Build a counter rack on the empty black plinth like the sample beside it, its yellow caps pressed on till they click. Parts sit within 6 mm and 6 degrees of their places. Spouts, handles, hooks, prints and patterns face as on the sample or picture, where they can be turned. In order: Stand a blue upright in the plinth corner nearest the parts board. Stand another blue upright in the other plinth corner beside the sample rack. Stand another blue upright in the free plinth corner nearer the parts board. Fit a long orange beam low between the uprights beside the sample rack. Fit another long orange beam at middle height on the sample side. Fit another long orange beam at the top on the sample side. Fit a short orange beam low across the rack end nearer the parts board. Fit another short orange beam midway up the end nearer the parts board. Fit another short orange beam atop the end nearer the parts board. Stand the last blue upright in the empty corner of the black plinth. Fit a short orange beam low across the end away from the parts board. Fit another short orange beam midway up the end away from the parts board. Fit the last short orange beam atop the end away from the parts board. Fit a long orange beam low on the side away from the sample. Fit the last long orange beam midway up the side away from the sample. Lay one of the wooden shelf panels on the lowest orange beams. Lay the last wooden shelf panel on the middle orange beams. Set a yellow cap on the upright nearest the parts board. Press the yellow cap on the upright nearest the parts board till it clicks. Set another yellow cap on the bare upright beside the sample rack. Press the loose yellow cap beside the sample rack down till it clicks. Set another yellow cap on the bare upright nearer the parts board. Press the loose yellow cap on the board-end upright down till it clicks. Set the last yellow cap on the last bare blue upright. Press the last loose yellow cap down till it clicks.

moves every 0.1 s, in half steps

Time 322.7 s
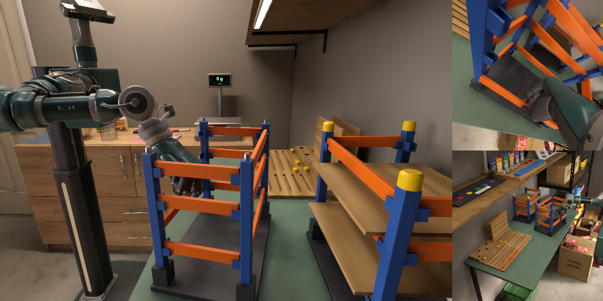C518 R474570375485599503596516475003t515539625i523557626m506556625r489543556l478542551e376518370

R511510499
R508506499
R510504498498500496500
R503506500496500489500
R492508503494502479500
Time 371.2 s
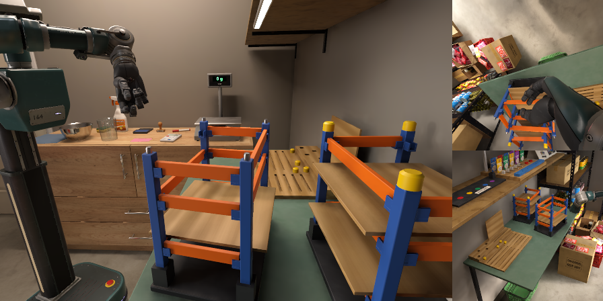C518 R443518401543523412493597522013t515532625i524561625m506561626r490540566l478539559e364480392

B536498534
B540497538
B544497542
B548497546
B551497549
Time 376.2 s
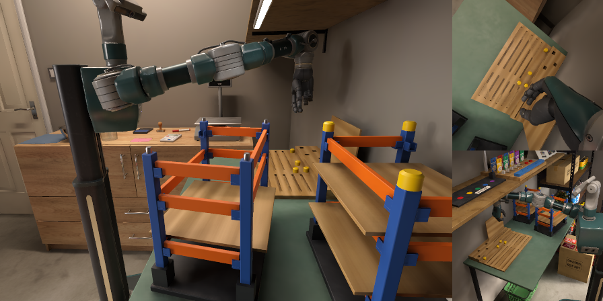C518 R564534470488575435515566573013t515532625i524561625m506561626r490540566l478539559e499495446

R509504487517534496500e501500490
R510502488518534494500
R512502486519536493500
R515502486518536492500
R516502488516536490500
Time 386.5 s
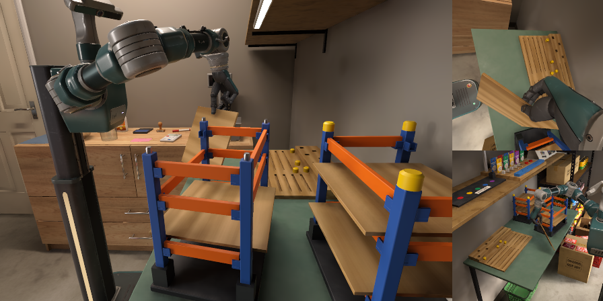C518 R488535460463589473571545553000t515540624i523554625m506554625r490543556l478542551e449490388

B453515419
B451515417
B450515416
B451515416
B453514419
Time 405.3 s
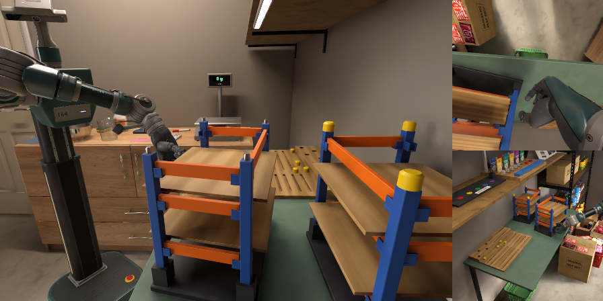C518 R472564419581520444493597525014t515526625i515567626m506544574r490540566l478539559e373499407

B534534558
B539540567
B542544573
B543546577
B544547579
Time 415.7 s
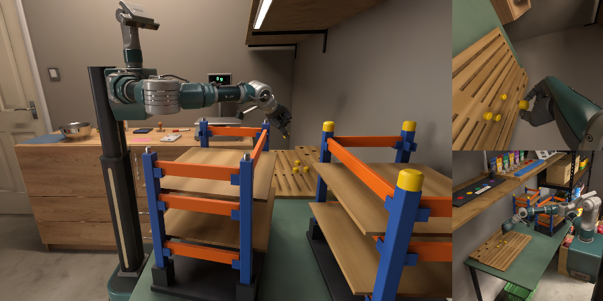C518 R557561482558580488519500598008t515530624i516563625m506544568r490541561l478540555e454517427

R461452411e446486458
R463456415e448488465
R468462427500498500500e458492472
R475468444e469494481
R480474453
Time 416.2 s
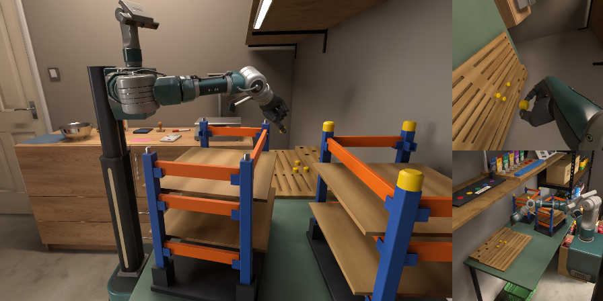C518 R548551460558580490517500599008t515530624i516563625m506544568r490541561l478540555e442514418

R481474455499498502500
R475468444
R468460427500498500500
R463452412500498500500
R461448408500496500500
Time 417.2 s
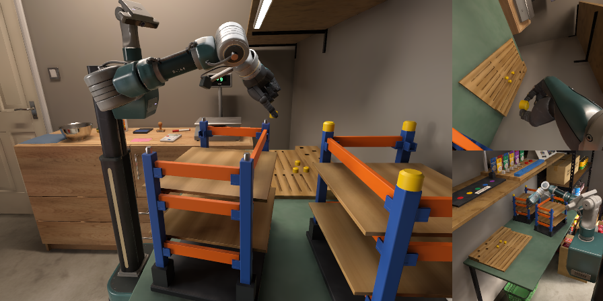C518 R530528417559581494511500599008t515530624i516563625m506544568r490541561l478540555e427510412

R461462405500496500500
R463470415500494500500
R468482427499494502500
R476492448499496502500
R485502471
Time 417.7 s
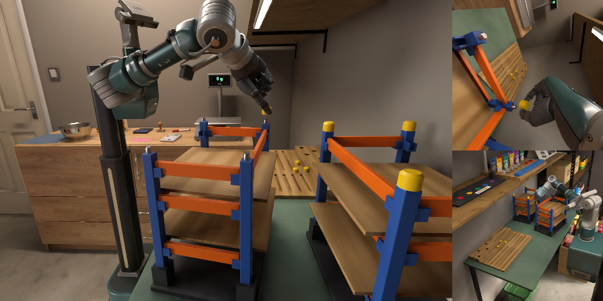C518 R523523397559581497506499600008t515530624i516563625m506544568r490541561l478540555e430508413

R491508489
R494504498
hold
R497498503
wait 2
Rt502505499
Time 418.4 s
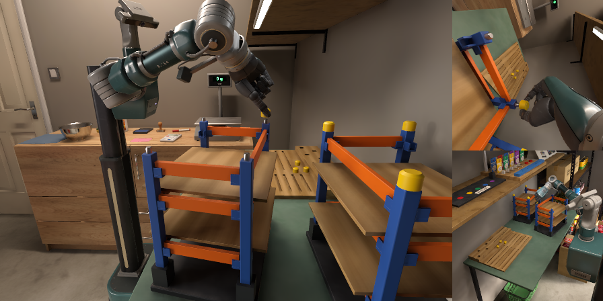C518 R522524396559581497506499600008t515530624i516563625m506544568r490541561l478540555e430508413

hold
hold
hold
R499500504
R499502504498500499500
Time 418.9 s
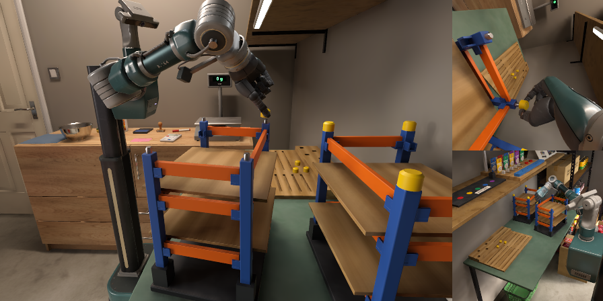C518 R522524396559581497506499600008t517530625i516563625m506544568r490541561l478540555e430508413

R500504503
R499504502498500496500
R497504503
R496504505t499505499
R498504506
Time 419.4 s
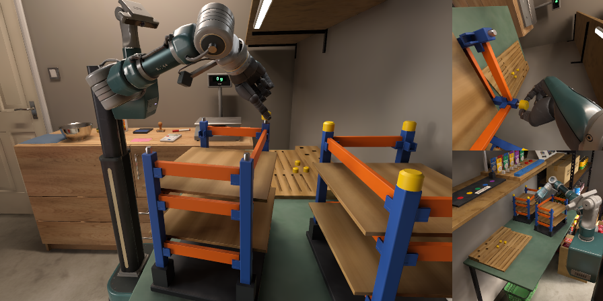C518 R522526396560580496506500600008t517530625i516563625m506544568r490541561l478540555e429509412

R497508503
R497508503
R497508503
hold
hold
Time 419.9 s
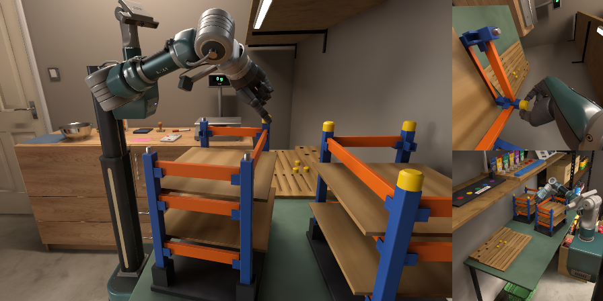C518 R523528396560580496506500600008t515530625i516562625m506544568r490541561l478540555e428510412

hold
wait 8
Rt501503499i500498499
Rt500501500i500499500
Rt500499500i500501500
Rt500498500i500502500
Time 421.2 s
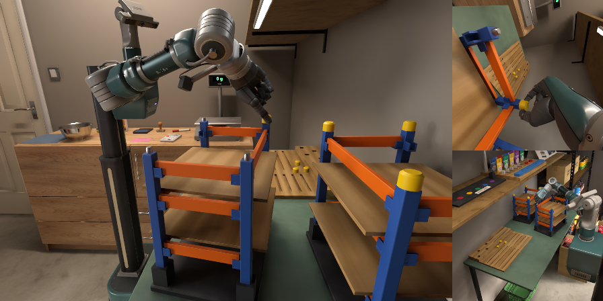C518 R523528396560580496506500600010t515529625i516563625m506544568r490541561l478540555e428510412

Rt500498500i500503500
Rt500497500i500503500
Rm500500502r500500502l500500501
Rt500499500m500499503l500500502
R496492505m500499504
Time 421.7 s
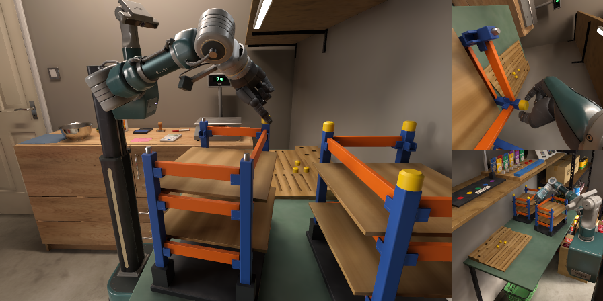C518 R523528396560580496506500600014t515526625i516567625m506543571r490541562l478540556e428510412

R496478505r500500502l500500502
R496470499i499500500m500500502r500500502
R495474490500500503500m500501502r500500502l500500502
R492484482r500500502
R491494477500500503500
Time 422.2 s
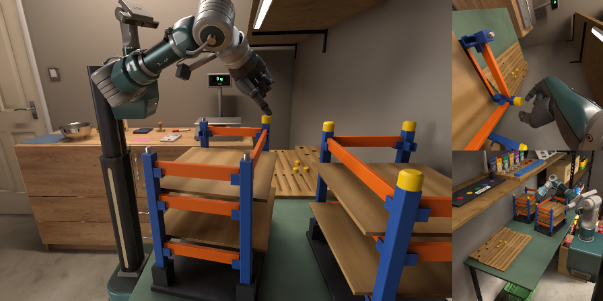C518 R522523393559581496506500600014t515526625i515567625m507544574r490541565l478540559e431507413

R492500482r500499501l501499501
R494500495502500501500
hold
R496498505
hold
R497502503
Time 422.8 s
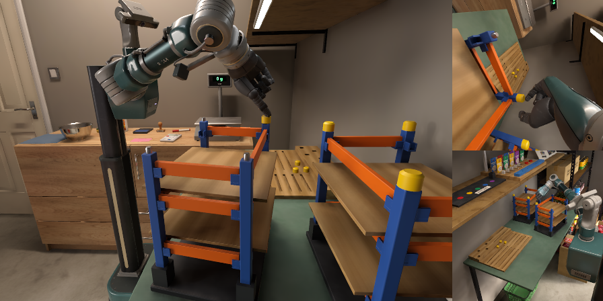C518 R521523391559581497506499600014t515526625i515567625m506544574r490540566l479539559e433506414

R497508503
R496512505
R496514505
R497518503
R497524500
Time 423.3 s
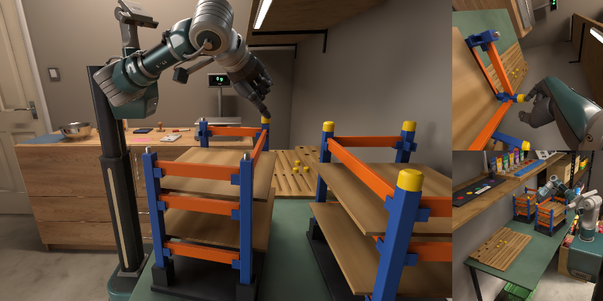C518 R521524392560580498506498600014t515526625i515566625m507544574r490540566l479539559e433507414

R498530499497500503500
R498534499i501502501
R500536497
hold
Ri501503501
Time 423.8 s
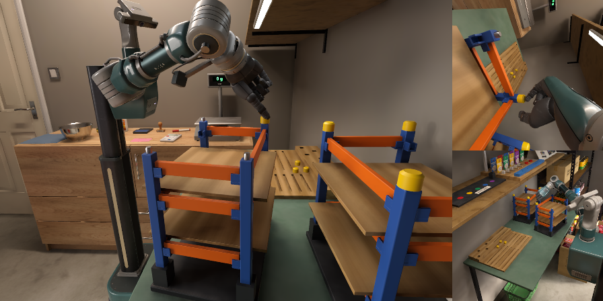C518 R521525392561579499506497600014t515526625i515566625m507544574r490540566l479539559e432508414

hold
Ri501503502
hold
R503530497
R503522497
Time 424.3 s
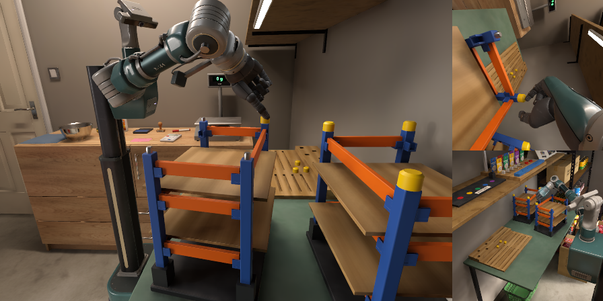C518 R520525392561579499506497600015t515526625i514568626m507544574r490540566l479539559e433508414

R503508497
R501490498
R500476503i502501500
R499472507
R495476509i500499499
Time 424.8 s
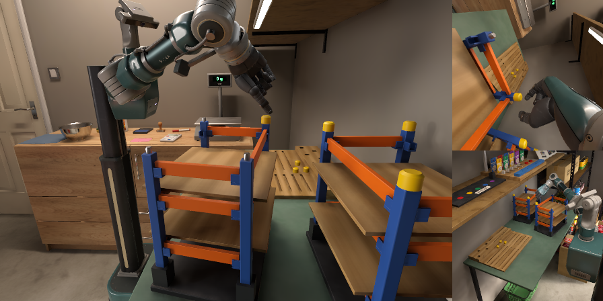C518 R521521391558581497506499600015t515526625i516569626m506544574r490540566l479539559e435505415

Ri499498499
R495496503
hold
hold
R504498514
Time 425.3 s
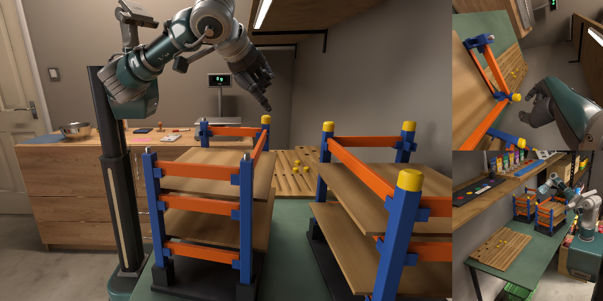C518 R521520391558581497506499600014t515526625i515567625m506544574r490540566l479539559e435505415

R512496523499502502500
R524500542499504502500
R537508558497504500500
R544524575497506500500
R545538582499506502500
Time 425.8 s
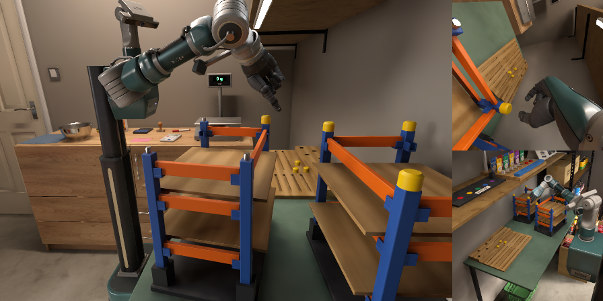C518 R530523404557582493510502600014t515526625i515567625m506544574r490540566l479539559e435507415

R543550585500506500500
R539558584500506500500
R534566580500506500500
R534568580501506498500e503520500
R534568580e510516504
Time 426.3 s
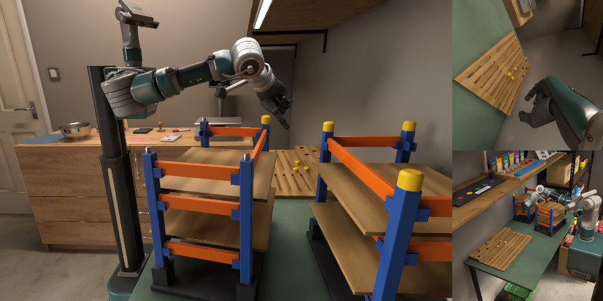C518 R541540424556582490515502599014t515526625i515567625m506544574r490540566l479539559e435514415

R534566580501504498500
R535564581501504498500
R535564581500504497500
R535564581500504497500
R535564581
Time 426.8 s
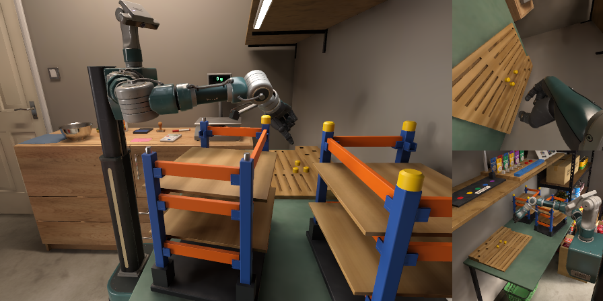C518 R551557444556582488519502598014t515526625i515567625m506544574r490540566l479539559e441520418

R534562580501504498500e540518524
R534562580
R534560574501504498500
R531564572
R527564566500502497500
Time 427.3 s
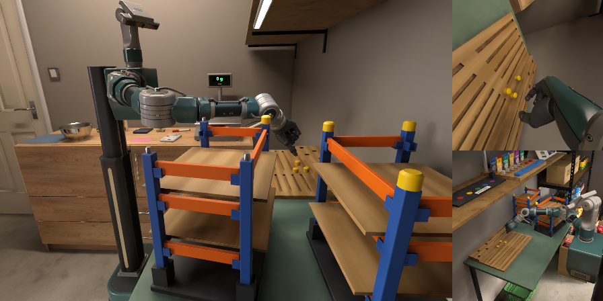C518 R561574463556582487521501598014t515526625i515567625m506544574r490540566l479539559e451525425

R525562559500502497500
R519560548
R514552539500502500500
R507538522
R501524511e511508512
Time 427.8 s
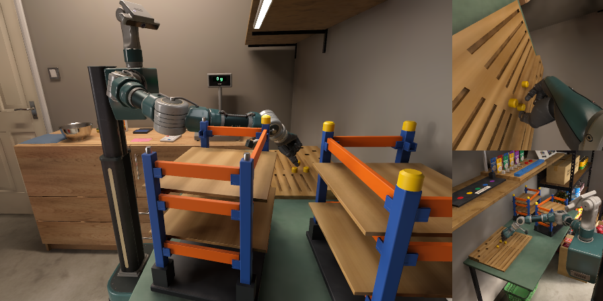C518 R565587472556581486523501597014t515526625i515567625m506544574r490540566l479539559e458532432

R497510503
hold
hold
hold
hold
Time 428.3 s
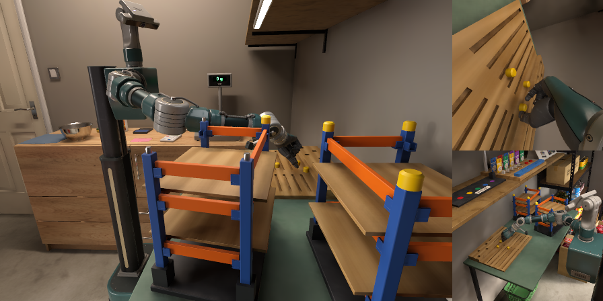C518 R565588472557581486523501597014t515526625i515567625m506544574r490540566l479539559e458532432

R497498503
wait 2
R505494504
R515486505
R530476508
R540470509498502499500
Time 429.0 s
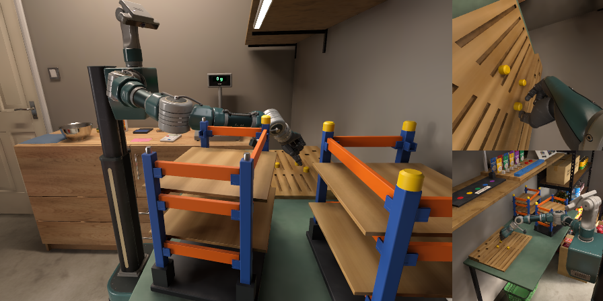C518 R570585473557581486523501597014t515526625i515567625m506544574r490540566l479539559e461532435

R539472507
R530482505
R517506502
R506526502
R500530503
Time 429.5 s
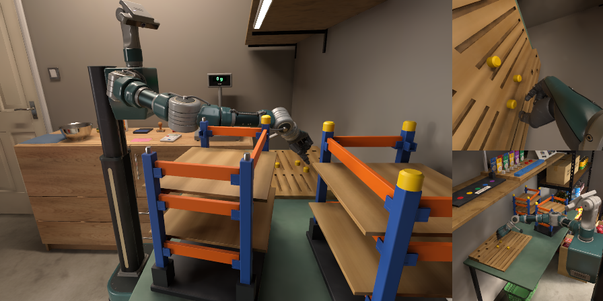C518 R576586473557581485523501597014t515526625i515567625m506544574r490540566l479539559e466532442

R497522503501500498500
hold
R497502503
hold
R497498503
hold
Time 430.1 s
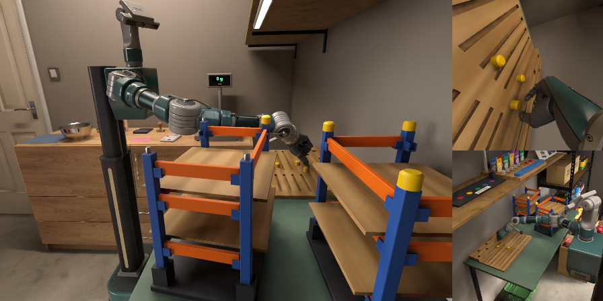C518 R576588473557581486524501597014t515526625i515567625m506544574r490540566l479539559e466534442

hold
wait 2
R499504502
R499510502
R499520502499500502500
R496524502
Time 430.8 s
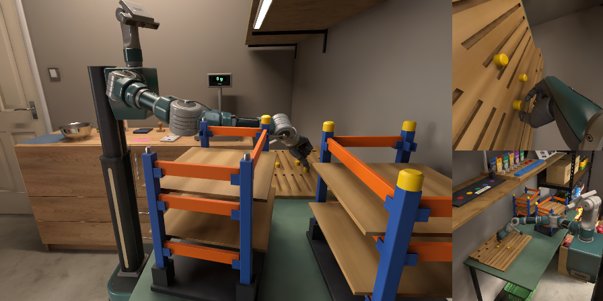C518 R576590473557581486523501597014t515526625i515566625m506544574r490540566l479539559e466536443

R496524502
R498524499
R502508501t500506499i500496500
R499500502t500506500
Ri500497500
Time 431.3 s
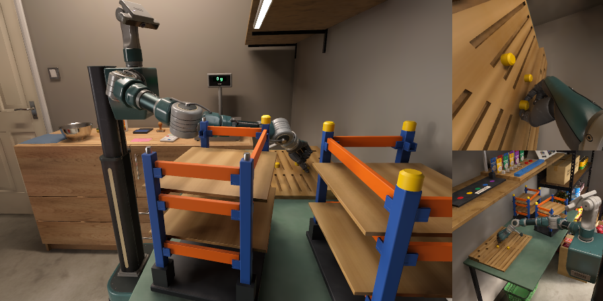C518 R576594473557581486523501597009t515530625i516564625m506544574r490540566l479539559e467538445

Rt499500500i499500500
Rt500503499i500497499m500500498r500500498l500500499
Rm500500497r500500497l500500498
Rt501505499i500495499m500500497l500500497
Rm500500497r500500497
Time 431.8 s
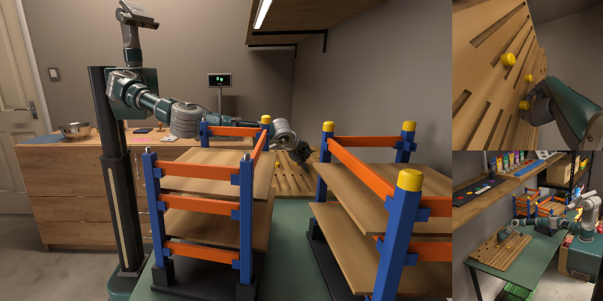C518 R576594473556581486523501597008t515530625i516563625m507544571r490540563l479539557e467538445

Rm500500497r500501498l500501498
hold
Rr500501499
R498492499
R498480499
R497464495e496480489
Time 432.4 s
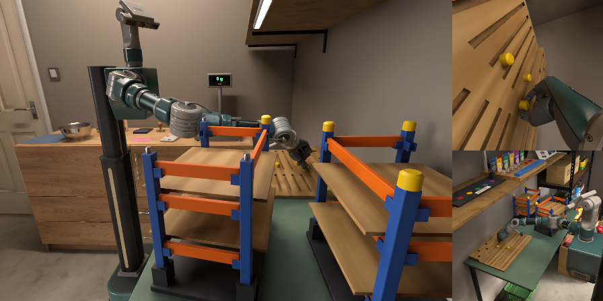C518 R576592473556581486523501597008t515530625i515563625m507544569r490541561l478540555e466537444

R490448484500504500500e491468477
R483436464500510500500e482462463
R475434449500512500500e473462455
R470434437498514499500
R468434430500516500500
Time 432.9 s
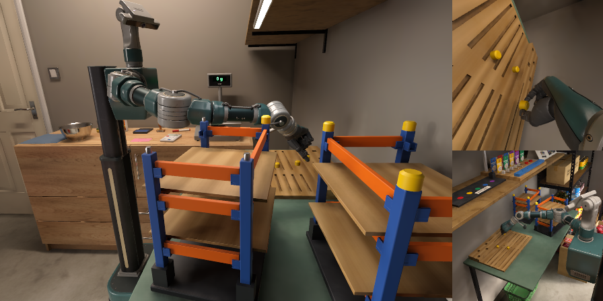C518 R571577460555581480532501595008t515530625i515563625m507544568r490541561l478540555e460528434

R468430424500518500500
R466430423500520500500
R466434420500520500500
R465436419500520500500
R464436416500522500500e458470469
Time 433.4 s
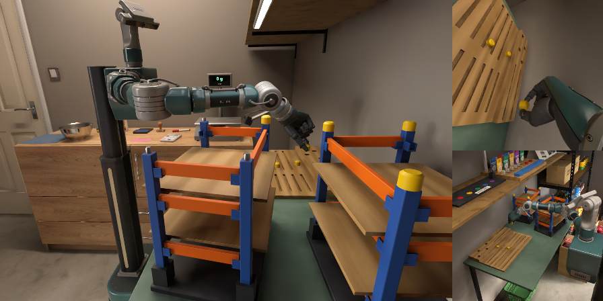C518 R562560439551581471549501587008t515530625i515563625m507544568r490541561l478540555e449520422

R464438416500524500500e458468472
R466440415499524502500
R464444413499524502500
R465444412500526500500
R464446410500528500500
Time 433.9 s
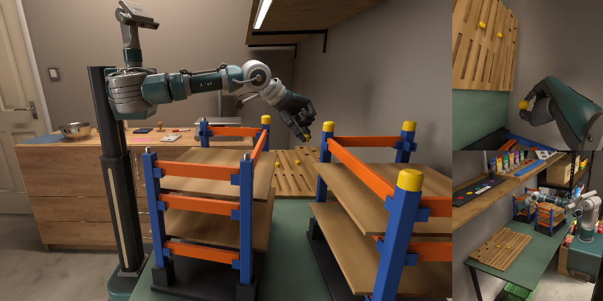C518 R553545415543581461567501574008t515530625i515563625m507544568r490541561l478540555e438513416

R462448409499528502500
R461452411497530500500
R458454411498530499500e475482489
R457456409500530500500e475482492
R454458410500530500500
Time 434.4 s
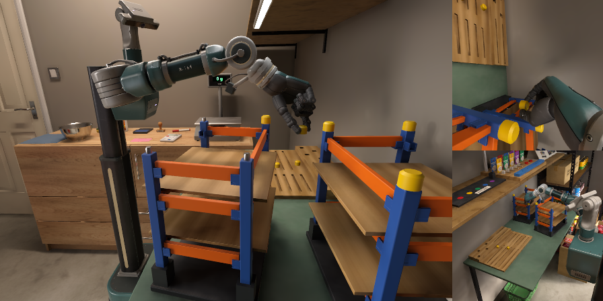C518 R542534391531581451584501554008t515530625i515563625m507544568r490541561l478540555e430509413

R451464410497530500500
R448468410498530499500t499505498
R445472410500530500500
R443476410500530500500
R441478412498530499500
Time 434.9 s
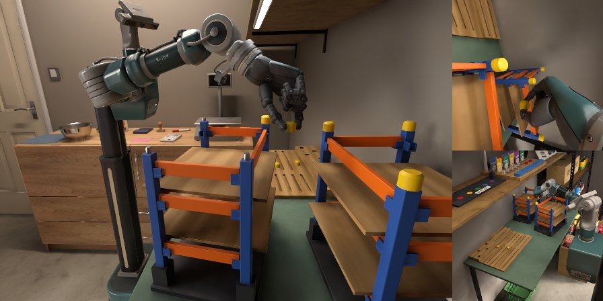C518 R528527366517581444595501530008t514531624i515563625m507544568r490541561l478540555e425508411

R440480411498530499500
R440482411497530500500
R440486413497530500500e496490499
R442488415498530499500e500488500
R445490423498526499500
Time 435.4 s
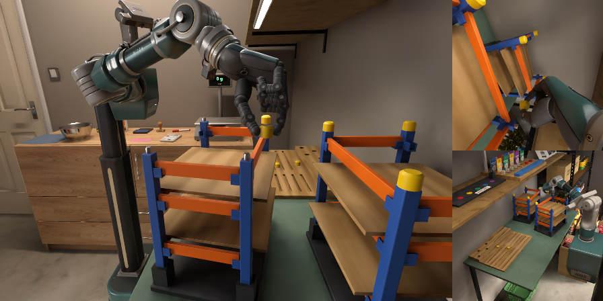C518 R514524345503581441600501506008t514531624i515563625m507544568r490541561l478540555e421506410

R453496435500522500500t501504499
R466502454499516502500
R480506474
R489506491497504500500
hold
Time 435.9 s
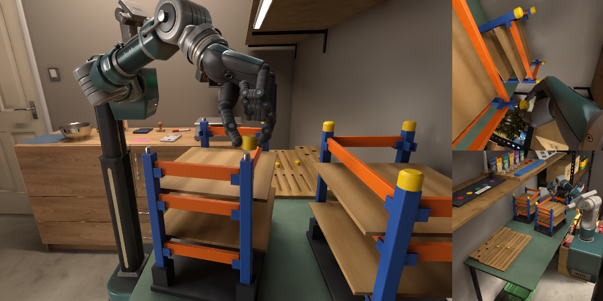C518 R506525333496581441600501494008t515530624i515563625m507544568r490541561l478540555e422506411

hold
hold
hold
R497498503
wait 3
R495500506501500498500
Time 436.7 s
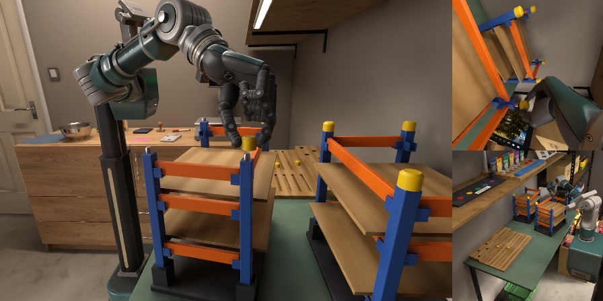C518 R506525333495581441600501494008t515530624i515563625m507544568r490541561l478540555e422506411

R492502506504500498500
R492502506
R493502505503500500500
R495504506
R496504505
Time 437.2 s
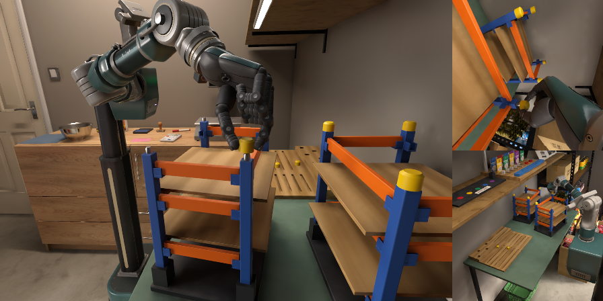C518 R505526334496582443600500494008t515530624i515563625m507544568r490541561l478540555e421506410

R498506506
R498506506
R496508505
R497506503
hold
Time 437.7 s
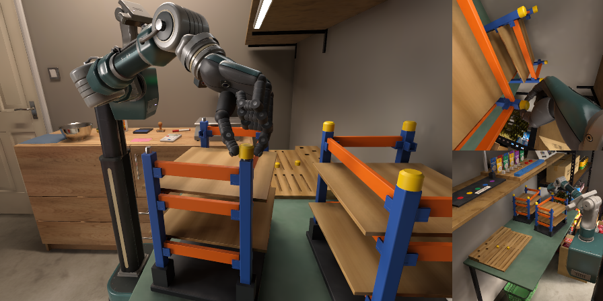C518 R505528334496582443600500494008t515530624i515563625m507544568r490541561l478540555e421507410

hold
R496498505
hold
hold
hold
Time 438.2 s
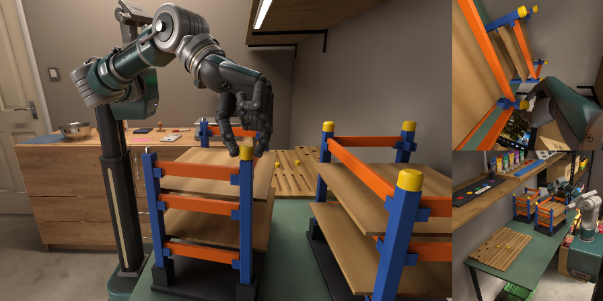C518 R505528334496582443600500494008t515530624i515563625m507544568r490541561l478540555e421507410

hold
Rt500502500i500498500
Rt500501500i500499500
Rt500499500i500501500
Rt500498500i500502500
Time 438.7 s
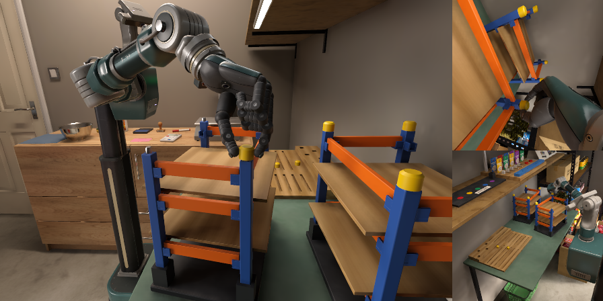C518 R505528334496582443600500494010t514529624i515564626m507544568r490541561l478540555e421507410

Rt500498500
hold
Ri500502500m500500502r500500502l500500501
Rt501499500m500499503l500499502
Rm500499504r500499503l501499503
Rr500500502
R499492504t500499500m500500502r500500502l500500502
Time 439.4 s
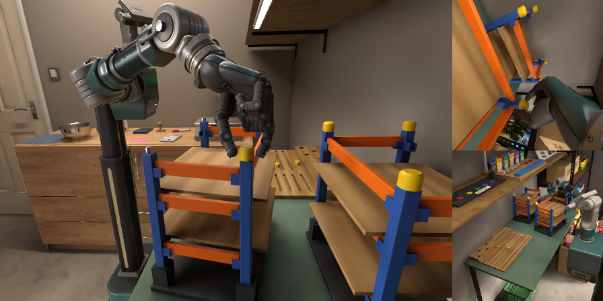C518 R505528334496582443600500494013t515527624i515567626m507543572r491540564l479539558e421507410

R498478506m499501502r500500502
R492470506l500500501
R482474508
R475484507497500500500
R469494508
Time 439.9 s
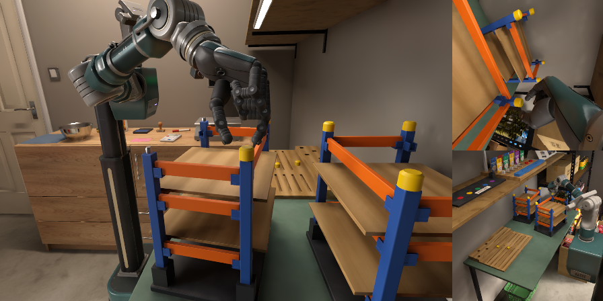C518 R503524335496582442600500494014t515527624i515568626m506544574r491540566l479539560e419507410

R475500507
R486502507
hold
hold
hold
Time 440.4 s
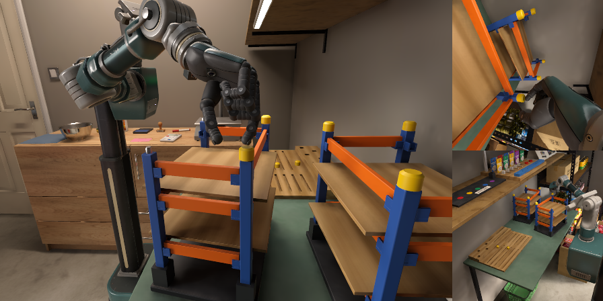C518 R500524335496581442600500494014t515527624i515568626m506544574r491540566l479539560e415508409

R496500505
R496506505
R497512503
R497514503
R496520502
